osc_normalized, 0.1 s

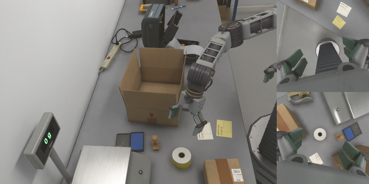R 826 -225 242, 33 3 -94, 9 -100 0, 112. L 507 -33 369, 0 0 -100, 0 -100 0, 112. Camera 1303 224 1070, -38 -61 -69, -78 61 -11

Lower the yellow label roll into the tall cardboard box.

[0.035, 0.033, -0.137, 0.000, 0.000, 0.000, -1.00, 0.000, 0.000, 0.000, 0.000, 0.000, 0.000, -1.00]
